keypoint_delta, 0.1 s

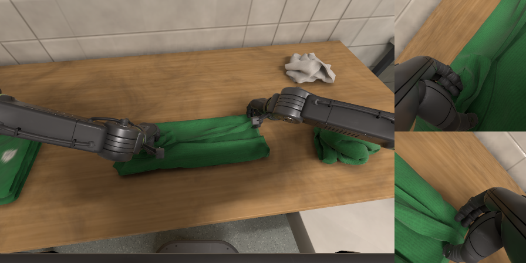R 188 505 396, 0 100 1, -21 -1 98, 36, tips 12 15 104, 18 63 105, 3 64 105, -10 64 102, -23 66 92. L -132 500 297, 0 100 0, -14 0 -99, 36, tips 12 -15 104, 18 -64 105, 3 -64 105, -10 -64 102, -23 -66 92. Base. Head 0 55. Camera 1333, 0 82 57, 100 0 0

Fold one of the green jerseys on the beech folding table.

R501500494501500496499499504t500500500i500500500m500500500r500500500l500500500 L501501492499499496501499504t500500500i500500500m500500500r500500500l500500500 B500500500
